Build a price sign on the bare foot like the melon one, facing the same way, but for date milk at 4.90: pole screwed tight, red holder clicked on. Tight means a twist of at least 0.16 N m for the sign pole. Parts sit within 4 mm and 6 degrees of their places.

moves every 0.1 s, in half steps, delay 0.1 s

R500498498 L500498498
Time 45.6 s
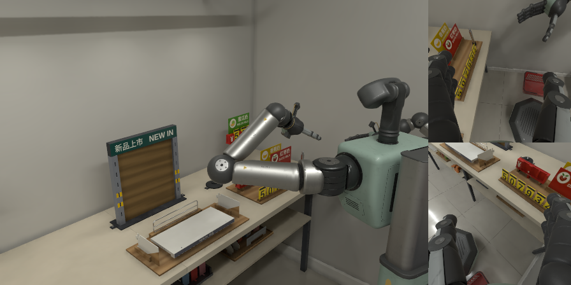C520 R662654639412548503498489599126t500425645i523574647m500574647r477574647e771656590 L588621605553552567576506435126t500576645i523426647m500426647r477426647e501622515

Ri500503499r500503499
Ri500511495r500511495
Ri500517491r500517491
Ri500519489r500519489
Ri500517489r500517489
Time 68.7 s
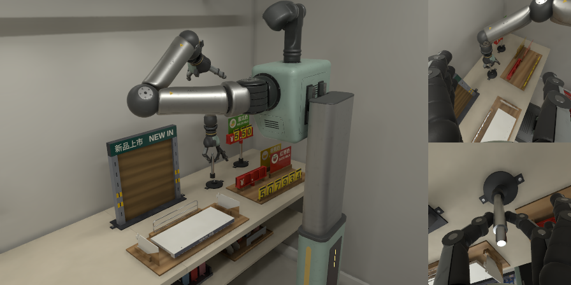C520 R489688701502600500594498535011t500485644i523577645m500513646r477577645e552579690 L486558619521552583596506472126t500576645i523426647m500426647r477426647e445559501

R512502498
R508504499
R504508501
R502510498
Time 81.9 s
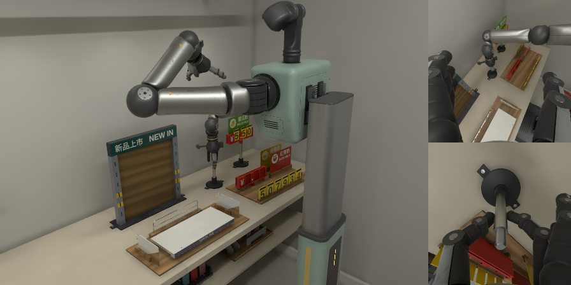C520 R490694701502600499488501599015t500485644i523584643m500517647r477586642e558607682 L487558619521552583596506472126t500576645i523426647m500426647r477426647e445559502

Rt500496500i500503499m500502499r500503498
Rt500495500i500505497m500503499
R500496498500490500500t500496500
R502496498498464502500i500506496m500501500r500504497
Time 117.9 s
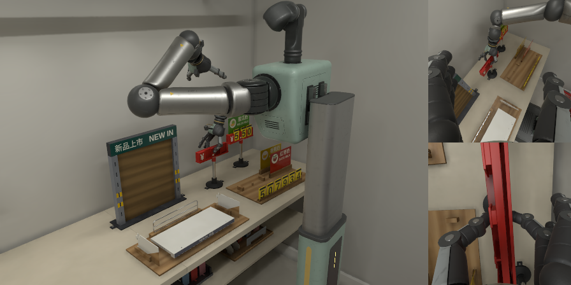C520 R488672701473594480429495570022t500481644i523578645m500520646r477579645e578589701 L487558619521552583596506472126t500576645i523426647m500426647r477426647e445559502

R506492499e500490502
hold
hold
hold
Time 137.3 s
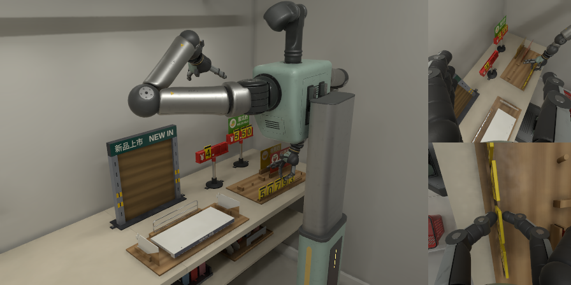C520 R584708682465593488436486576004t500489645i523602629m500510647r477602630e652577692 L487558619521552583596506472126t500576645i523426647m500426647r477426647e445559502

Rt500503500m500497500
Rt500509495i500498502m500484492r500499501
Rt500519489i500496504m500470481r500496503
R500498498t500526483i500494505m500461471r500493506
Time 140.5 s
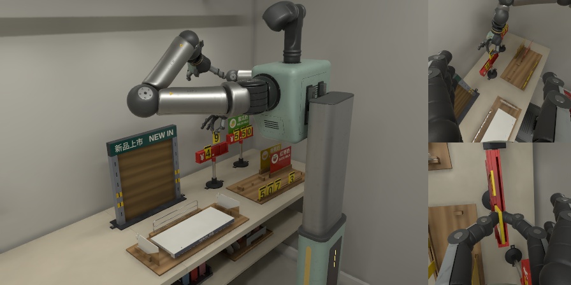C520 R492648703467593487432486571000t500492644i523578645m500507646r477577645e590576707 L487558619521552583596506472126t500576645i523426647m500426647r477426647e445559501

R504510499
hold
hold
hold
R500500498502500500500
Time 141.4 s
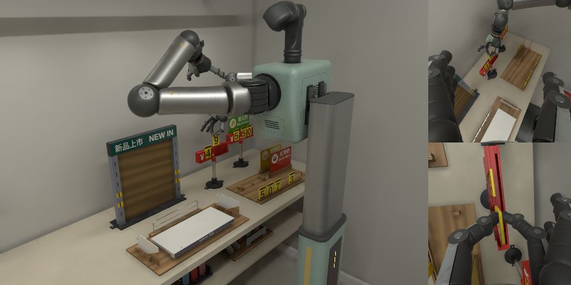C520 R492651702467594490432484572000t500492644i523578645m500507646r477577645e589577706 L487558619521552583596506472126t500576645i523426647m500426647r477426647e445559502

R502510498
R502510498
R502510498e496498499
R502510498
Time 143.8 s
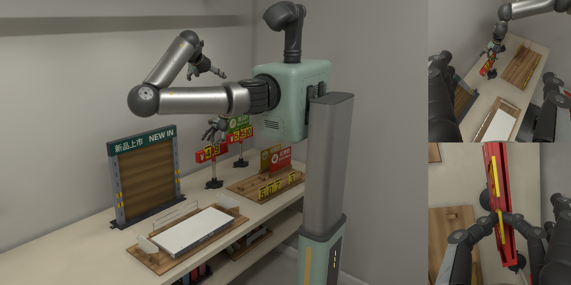C520 R492664702467594490432484572000t500490644i523578645m500508647r477577645e589583705 L487558619521552583596506472126t500576645i523426647m500426647r477426647e445559502

hold
Rt500499500m500500499
Rt500497500m500502499
Rt500493500i500508496m500506499r500508496
R502488498t500492500i500514492r500515492
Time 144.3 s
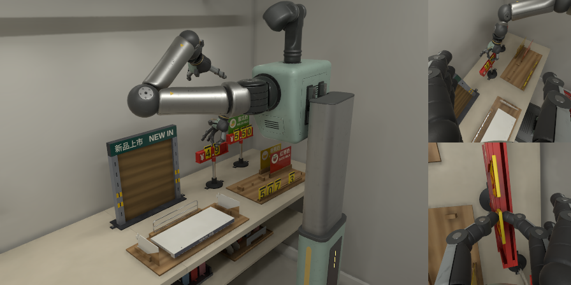C520 R492664702467594490432484572005t500488644i523578645m500511647r477578645e589583705 L487558619521552583596506472126t500576645i523426647m500426647r477426647e445559502

R502472498t500495500i500516491m500504500r500519488
R505452497t500498501i500515490r500514490
R511442492i500512491r500511491
R536454478i500508493r500507494
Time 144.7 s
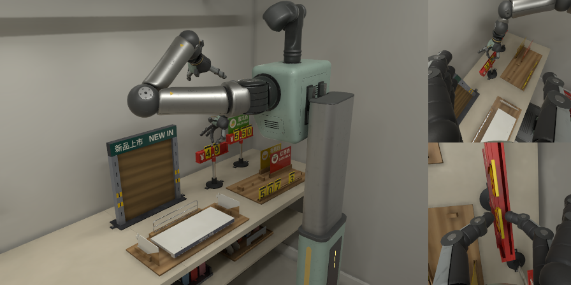C520 R493657702467594490433484572015t500483645i523595635m500515646r477596634e591579706 L487558619521552583596506472126t500576645i523426647m500426647r477426647e445559502

R565476460r500504497e560488508
R584500447500502500500r500502499e576500504
R590514446i500502499r500501499e577504501
R590522444r500501499e576506496
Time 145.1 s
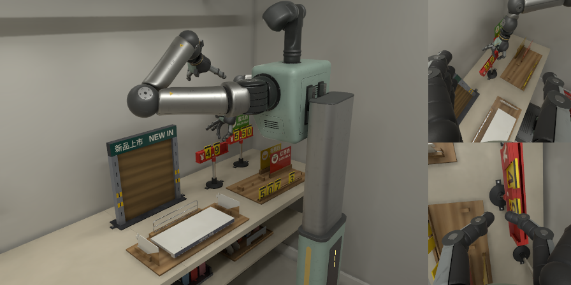C520 R507654693466594491433483573015t500483645i523602630m500515646r477601630e607578707 L487558619521552583596506472126t500576645i523426647m500426647r477426647e445559501

R590524444500502500500r500501499e576504492
R588524446e577504488
R588524444498502500500e573500486
R588524444e572496483
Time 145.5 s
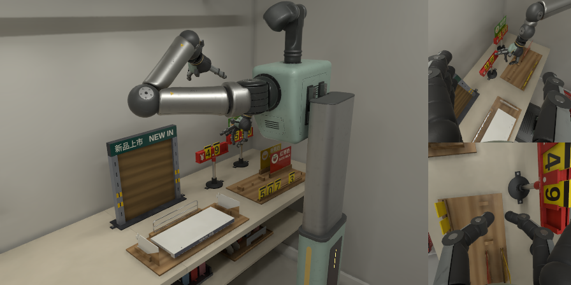C520 R526659682466594492434483573015t500483645i523603629m500515646r477602629e624579705 L487558619521552583596506472126t500576645i523426647m500426647r477426647e445559502

R590524444500502500500e572494479
R590530446e571490477
R585538449500502500500
R579552452
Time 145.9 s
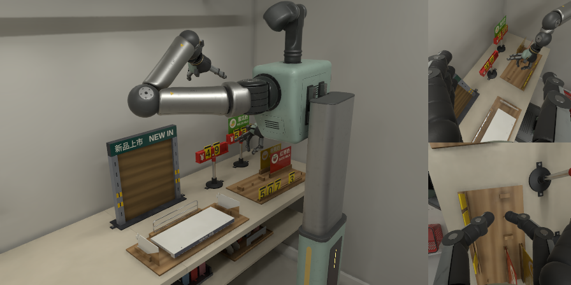C520 R545666670466594492435483574015t500483645i523603629m500515646r477603629e639577700 L487558619521552583596506472126t500576645i523426647m500426647r477426647e445559502

R570564457
R558574467500502500500
R542578477502502500500
R529576484
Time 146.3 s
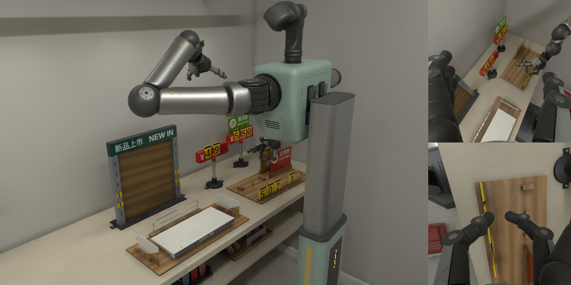C520 R558680662465594492437483576015t500483645i523603629m500515646r477603629e646579696 L487558619521552583596506472126t500576645i523426647m500426647r477426647e445559502

R518568489
R511558494
R505548495
R503536496
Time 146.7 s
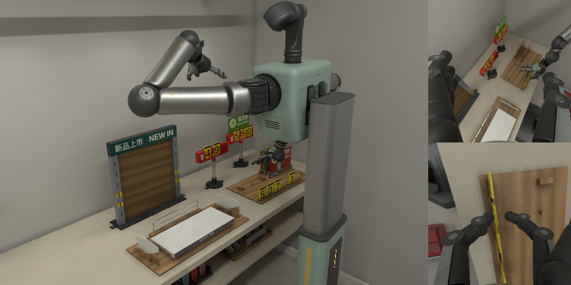C520 R561696660465593492437483576015t500483645i523603629m500515646r477603629e644585696 L487558619521552583596506472126t500576645i523426647m500426647r477426647e445559502

R502524498
R502512500
hold
hold
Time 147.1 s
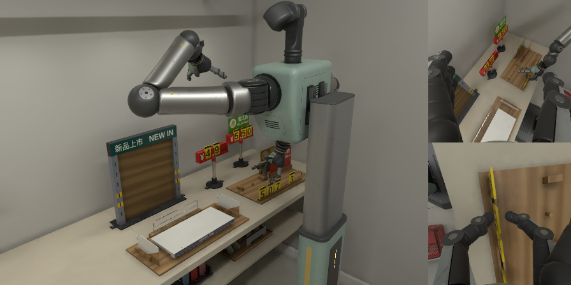C520 R561699660465593492437483576015t500483645i523603629m500515646r477603629e643587695 L487558619521552583596506472126t500576645i523426647m500426647r477426647e445559502

R500510498
R500522498500500498500
R501528496
R500528498498500498500t500502500m500499501
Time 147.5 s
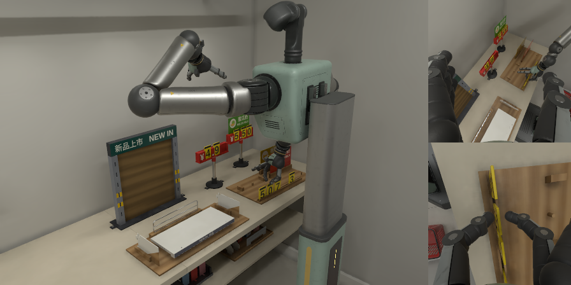C520 R561703660466594492437483576015t500483645i523603629m500515646r477603629e641590696 L487558619521552583596506472126t500576645i523426647m500426647r477426647e445559502

R502524498t500506500m500496501
R502516498500500500500
R502508498t500506500m500494500
Rt500506500m500494500
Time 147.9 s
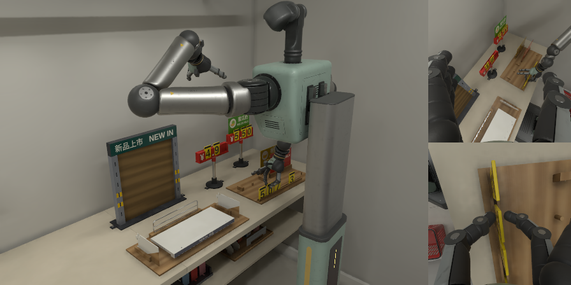C520 R561707660467594491437484576008t500487645i523603629m500513647r477603629e640592695 L487558619521552583596506472126t500576645i523426647m500426647r477426647e445559502

Rt500506500m500494500
Rt500501499m500498499
Rt500510495i500497502m500483491r500498502
Rt500519489i500495505m500469480r500496504
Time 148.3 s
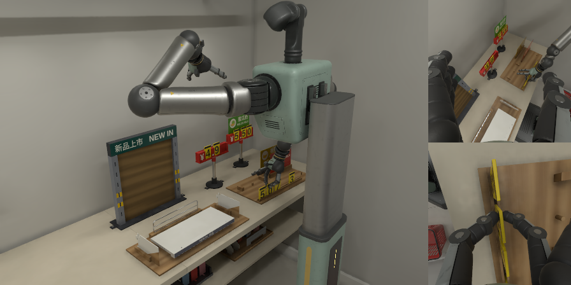C520 R561707660466594491437484576002t500490646i523603629m500510648r477602629e640592695 L487558619521552583596506472126t500576645i523426647m500426647r477426647e445559502

Rt500527483i500494505m500461471r500494505
Rt500526484i500494505m500462473r500494505
R500500498i500494505r500494505
Rt500524485i500494505r500494505e491498505
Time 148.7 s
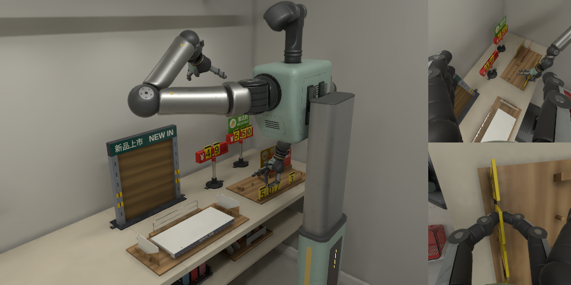C520 R561708660466594491437484576000t500492644i523596635m500508646r477597634e639592695 L487558619521552583596506472126t500576645i523426647m500426647r477426647e445559502

Ri500493505r500493505
hold
R502490498
R500476498i500497501r500495503
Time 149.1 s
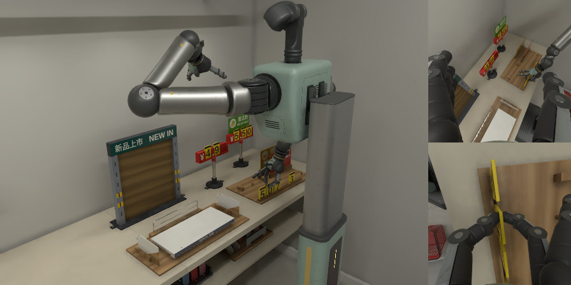C520 R561708660467594491437484576000t500492644i523589640m500508646r477589639e639591696 L487558619521552583596506472126t500576645i523426647m500426647r477426647e445559502

R498458500i500497501r500495503
R498442500i500496502r500495503
R491424507i500494503r500496502
R479412515
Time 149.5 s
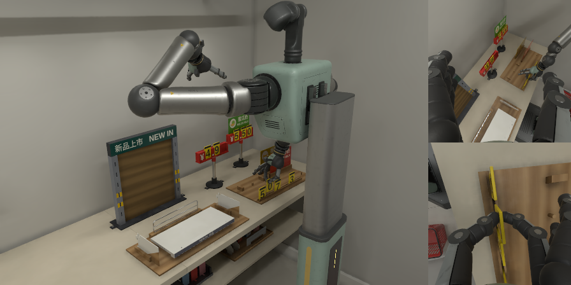C520 R561697660466594491437484576000t500492644i523585642m500508646r477585642e642585696 L487558619521552583596506472126t500576645i523426647m500426647r477426647e445559502

R465410529500498500500
R451416541i500496502r500497501
R439426551
R432438556498498500500
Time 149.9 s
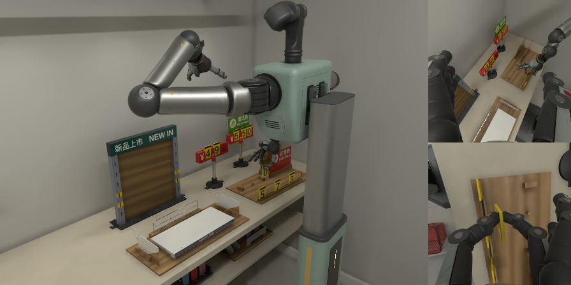C520 R552679667466594492436484575000t500492644i523580644m500508646r477581644e640580699 L487558619521552583596506472126t500576645i523426647m500426647r477426647e445559502

R429442559r500497501
R429444559500498500500e443492523
R429444559
R429444559502498500500
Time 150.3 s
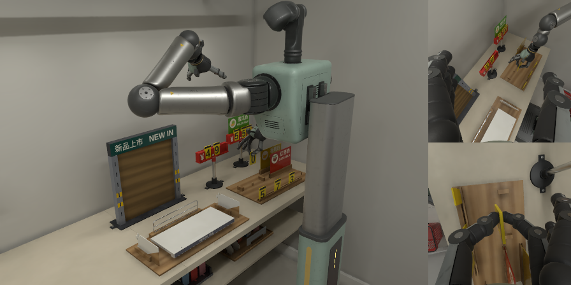C520 R537667681467594491435484574000t500492644i523578645m500508646r477578645e630578703 L487558619521552583596506472126t500576645i523426647m500426647r477426647e445559502

R430444557
R431444560500498498500
R431444562500498498500
R429444561502498500500
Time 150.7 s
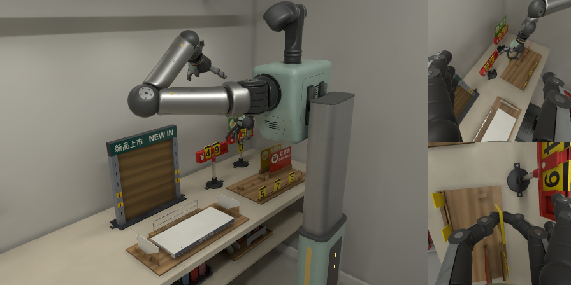C520 R522655694468594491433485573000t500492644i523578645m500508646r477578645e617576707 L487558619521552583596506472126t500576645i523426647m500426647r477426647e445559502

R434448556502498500500
R439452553e432476507
R446464548502498500500
R453482541e445478501
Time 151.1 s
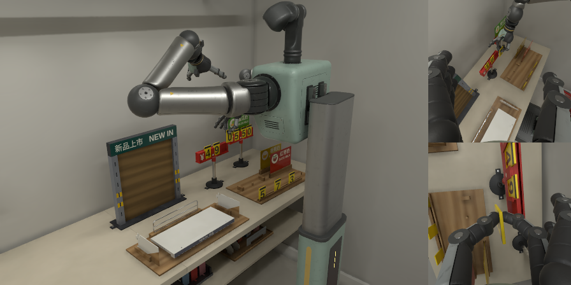C520 R508644707468594491433484572000t500492644i523578645m500508646r477578645e603572708 L487558619521552583596506472126t500576645i523426647m500426647r477426647e445559502

R467506529e458486499
R485524516
R497532504
R504526501
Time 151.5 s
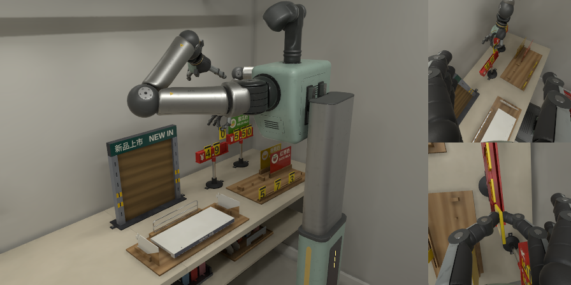C520 R501647712468594491432484572000t500492644i523578645m500508646r477578645e597572708 L486558619521552583596506472126t500576645i523426647m500426647r477426647e445559502

R502514498
hold
hold
hold
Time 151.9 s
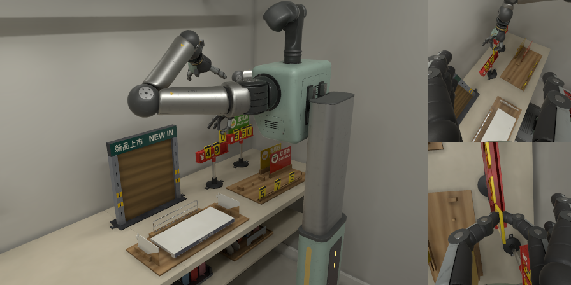C520 R501649712468594491432484572000t500492644i523578645m500508646r477578645e597573708 L487558619521552583596506472126t500576645i523426647m500426647r477426647e445559502

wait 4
R505500497
R505502497502500498500
R502506498505500497500
R500508498
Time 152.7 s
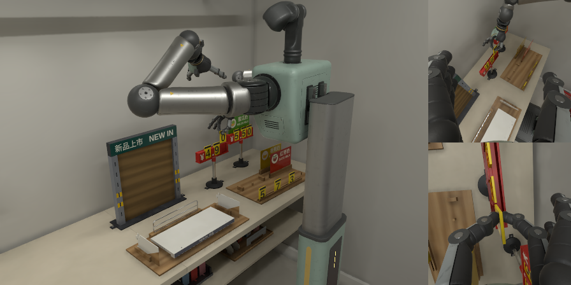C520 R502650712469595493432483571000t500492644i523578645m500508646r477578645e597573708 L487558619521552583596506472126t500576645i523426647m500426647r477426647e445559502

R502510498
R503510496
R502510498
R502510498
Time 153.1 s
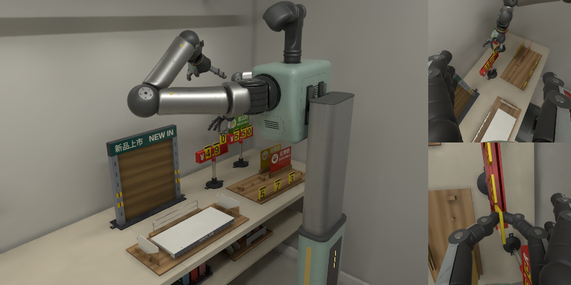C520 R502653712470595493432483571000t500492644i523578645m500508646r477578645e597574708 L487558619521552583596506472126t500576645i523426647m500426647r477426647e445559502

R502508498
R500508498
R502510498
R502506498
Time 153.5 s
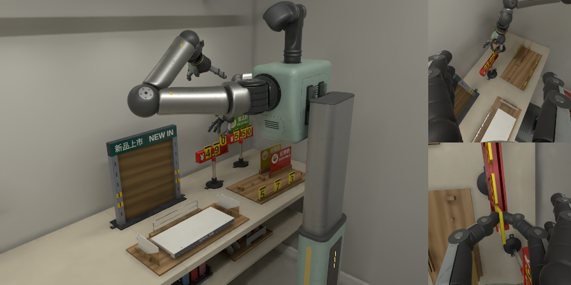C520 R502655712469595493432483571000t500492644i523578645m500508646r477578645e596575708 L487558619521552583596506472126t500576645i523426647m500426647r477426647e445559502

hold
hold
hold
R502508498
R502518498500500502500
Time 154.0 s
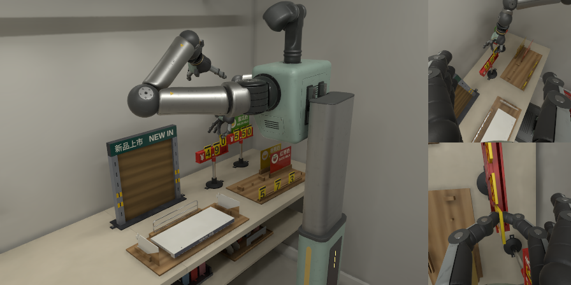C520 R502656712469595493432483571000t500492644i523578645m500508646r477578645e596576708 L487558619521552583596506472126t500576645i523426647m500426647r477426647e445559502

R502522498
R502522498
R503522496
R501520496500502500500t500518490m500469481
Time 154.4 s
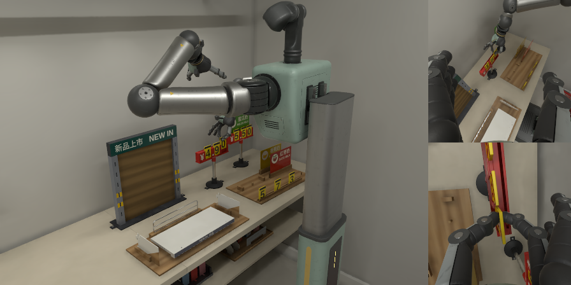C520 R502662712469595493432483571000t500492644i523578645m500508646r477578645e597578707 L487558619521552583596506472126t500576645i523426647m500426647r477426647e445559502

R500516498t500506497m500489495
R502512498t500499500m500500501
Rm500501500
hold
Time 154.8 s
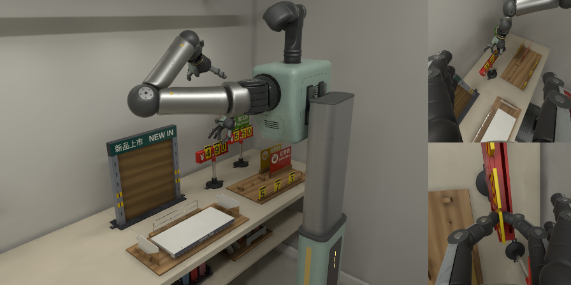C520 R502664712469595493433483572001t500491644i523578645m500510647r477578645e596580707 L487558619521552583596506472126t500576645i523426647m500426647r477426647e445559502

Rt500499500m500500499
Rt500497500m500502499
Rt500493500i500508496m500505499r500508496
R502488498t500493500i500514492r500514492
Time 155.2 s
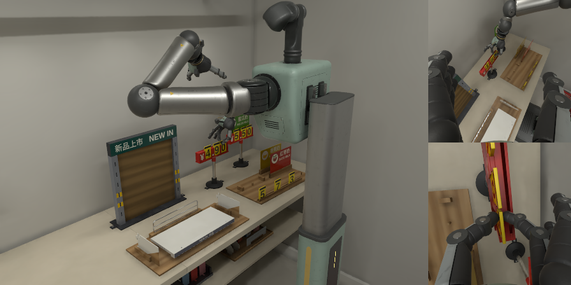C520 R502664712469595493433483572005t500489644i523578645m500511646r477578645e596580707 L487558619521552583596506472126t500576645i523426647m500426647r477426647e445559502

R502476498i500519488m500504500r500514492
R500464498i500516489r500513492e495478503
R500458498t500499501i500511491m500500501r500510493
R500460498i500507495r500509494
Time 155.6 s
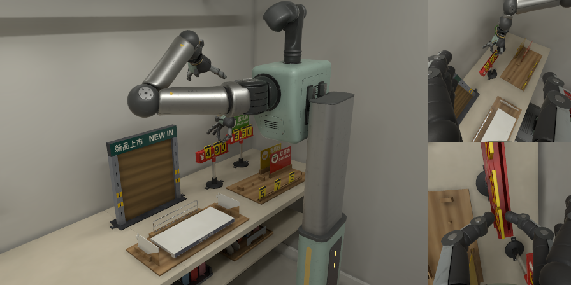C520 R501659712469595493433483572015t500483644i523597634m500516646r477594636e597576708 L487558619521552583596506472126t500576645i523426647m500426647r477426647e445559502

R502470498r500507494
R502484498
R500492498i500501499
Rr500502499
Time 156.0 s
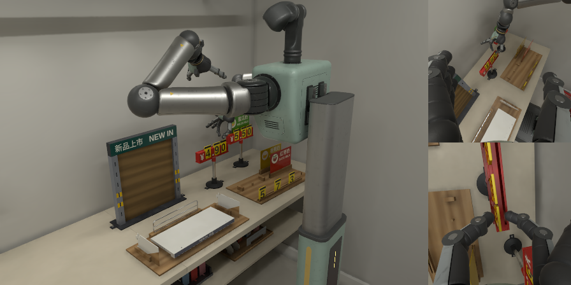C520 R502654712469595493433483572015t500483645i523602630m500515647r477601630e597574708 L487558619521552583596506472126t500576645i523426647m500426647r477426647e445559502

hold
hold
Rt500493502i500497503m500507502r500496503
Rt500478505i500488509m500524505r500488509
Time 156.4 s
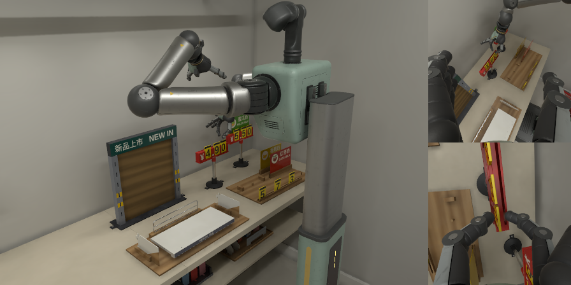C520 R502654712469595493433483572015t500483645i523602629m500515647r477603629e597574708 L487558619521552583596506472126t500576645i523426647m500426647r477426647e445559502

Rt500455504i500478515m500545503r500480514
Rt500447498i500475515m500548499r500476514
Rt500459495r500481510
Ri500490505m500521495
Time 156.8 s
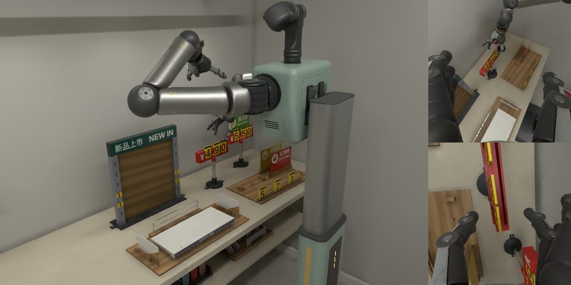C520 R502654712469595493433483572101t500441650i523581644m500560651r477582643e597574708 L487558619521552583596506472126t500576645i523426647m500426647r477426647e445559502

Rt500489496
hold
R502496498t500498499i500497500m500501499r500497500
R504482499t500503500i500494500m500496500r500494501
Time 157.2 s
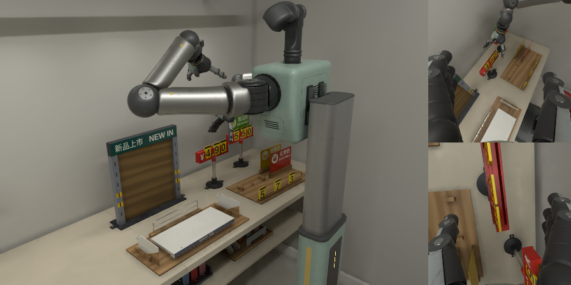C520 R502654712469595493433483572126t500426645i523575647m500573647r477574646e597574708 L487558619521552583596506472126t500576645i523426647m500426647r477426647e445559502

R510466500t500507500i500492500m500492500r500492501
R534464502t500510500i500491500m500490500r500490500
R562474506498500498500t500510499i500490499m500490499r500489499
R586494508t500508499i500490499m500490499r500490499
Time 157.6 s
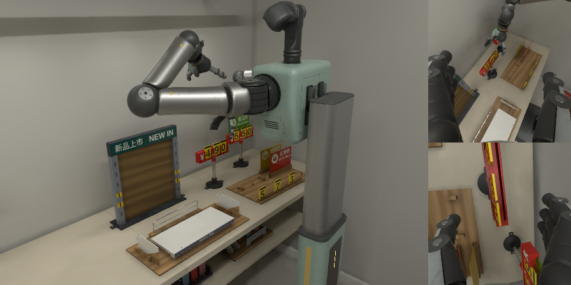C520 R506648713469595493433483572113t500434646i523564647m500564647r477564647e604572708 L486558619521552583596506472126t500576645i523426647m500426647r477426647e445559502

R598510510498502500500t500507499i500490499m500490499r500490499
R606522511498502500500t500506500i500490500m500490500r500490500
R605522513498502500500t500507500i500489500m500489500r500489500
R606522511498502498500t500507500i500488500m500488500r500489500
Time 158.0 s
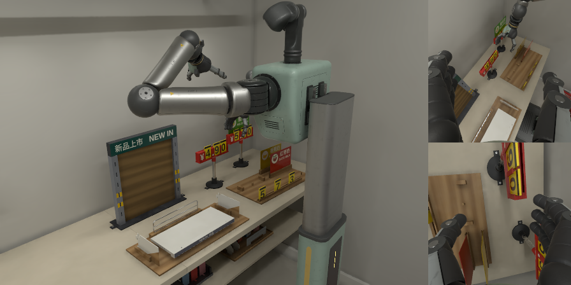C520 R527651715470595492433485573093t500441645i523552646m500552646r477552646e623572706 L487558619521552583596506472126t500576645i523426647m500426647r477426647e445559502

R606522511498502498500t500508500i500488500m500488500r500488500
R606522509t500509499i500488500m500488500r500488500
R606522511498502500500t500510499i500488500m500488500r500488500
R604522509496502499500t500510500i500488500m500488500r500488500
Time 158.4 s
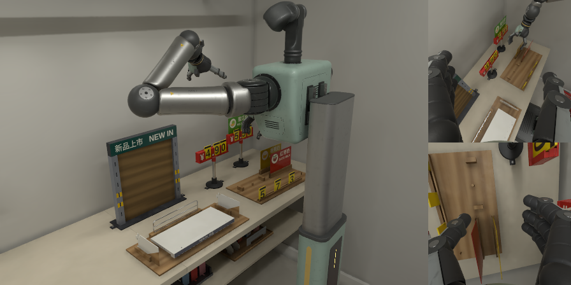C520 R550656718470595492434486574071t500450645i523538646m500538646r477538646e642570699 L487558619521552583596506472126t500576645i523426647m500426647r477426647e445559502

R604524511t500510500i500489500m500490500r500490500
R592534509498500498500t500510500i500495500m500495500r500495500
R578546509t500511500i500496500m500496500r500496500
R554554505500502498500t500512500
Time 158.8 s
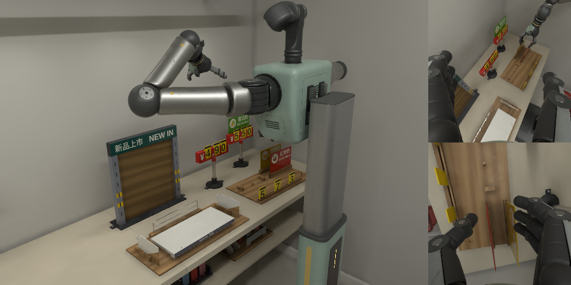C520 R572665721471595489434488575048t500462645i523528646m500528647r477528646e652567693 L487558619521552583596507472126t500576645i523426647m500426647r477426647e445559502

R534558502t500502500r500499500
R518554499t500509498i500494499m500494499r500494499
R509544497500500500500t500502500i500499500m500499500r500499500
R504532499t500505500i500501500m500501500
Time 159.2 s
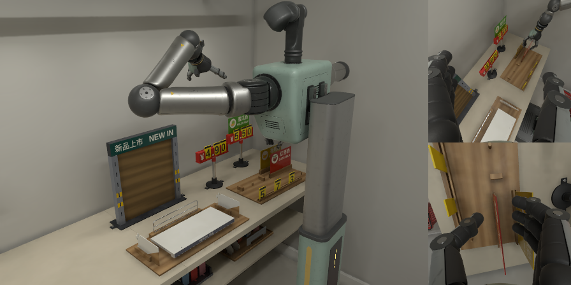C520 R577676721471595489435489575038t500468644i523524646m500524646r477525646e652569693 L487558619521552583596506472126t500576645i523426647m500426647r477426647e445559502

R503522496t500504500i500499500m500499500r500499500
R500510498t500513497i500494499m500494499r500494499
Rt500501500i500501500m500501500r500501500
Rt500499501r500503501
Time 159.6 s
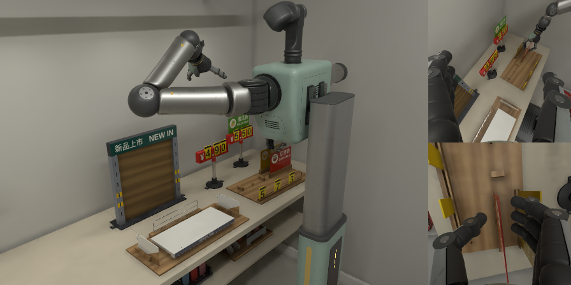C520 R577680722471595489435489575029t500476643i523522646m500522646r477522646e651570694 L487558619521552583596506472126t500576645i523426647m500426647r477426647e445559502

R501498496
hold
Rr500501500
R500502498t500503500i500498500m500497500r500496500
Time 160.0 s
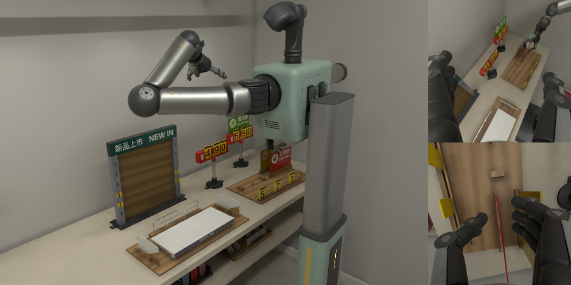C520 R577680721471595489435489575035t500473645i523525646m500526646r477526647e651570694 L487558619521552583596506472126t500576645i523426647m500426647r477426647e445559502

R500512498t500506500i500494501m500494501r500493500
R500522498502500500500t500510500i500491501m500491501r500490500
R500530498t500505500i500491500m500495500r500495500
R500532500502498500500t500505500i500495500m500494500r500494500
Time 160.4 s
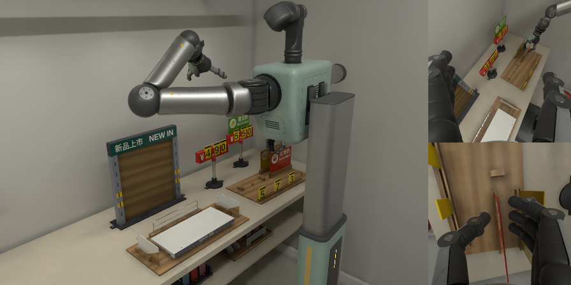C520 R577686722471595490435488575021t500480645i523517647m500518647r477518647e649572695 L487558619521552583596506472126t500576645i523426647m500426647r477426647e445559502

R500530498t500502499i500498499m500497499r500498499
R500524498t500509497i500496498m500494498r500495498
R501516496t500502500i500497500m500498500r500497500
R501508496t500503501i500496501m500496501r500496501
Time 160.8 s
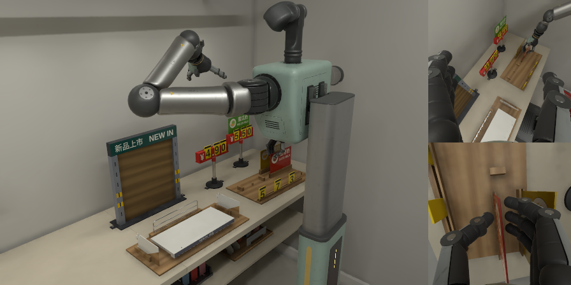C520 R576691722471595490435488575012t500485644i523514646m500514646r477514646e647574696 L487558619521552583596506472126t500576645i523426647m500426647r477426647e445559502

R502502498t500502502i500497501m500497501r500497501
Rt500503501i500495500m500495500r500495500
Rt500505500i500494500m500494500r500494500
Rt500506500i500495500m500494500
